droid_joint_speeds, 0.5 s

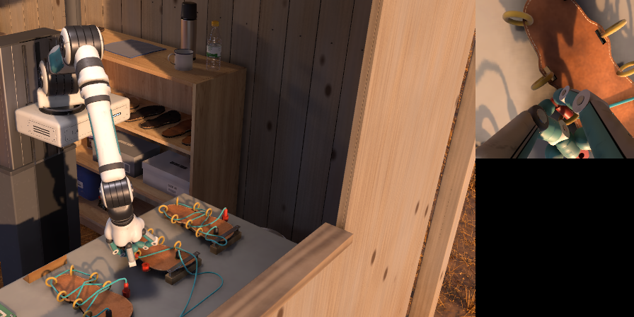R joints 31 54 88 15 58 -37, 528 -221 45, -15 34 -93, 98 -4 -18, 37, tips 0 26 108, 10 -3 148, 16 22 108, -16 22 108, -8 -2 147. Torso joints 766. Base. Camera 1419 -1240 975, -44 79 -43, 85 51 7

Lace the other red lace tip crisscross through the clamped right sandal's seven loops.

[-0.18, -0.08, 0.08, -0.51, -0.11, 0.01, 0.77, 0.000, 0.000, 0.000, 0.000, 0.000, 0.000, 0.000, 0.000, 0.000, 0.000, 0.000, 0.000, 0.000, 0.000, 0.000, 0.000, 0.000, 0.000, 0.000]
